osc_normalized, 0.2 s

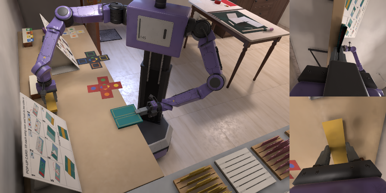R 513 -475 857, 1 0 -100, 66 -75 1, 49. L 381 7 804, 66 -75 1, 0 1 100, 7. Base. Camera 1204 221 1726, -72 -16 -68, -29 95 8

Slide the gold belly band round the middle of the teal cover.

[-0.106, 0.208, 0.076, -0.011, 0.002, -0.014, -0.03, 0.000, 0.000, 0.000, 0.000, 0.000, 0.000, 0.99, 0.000, 0.000, 0.000]
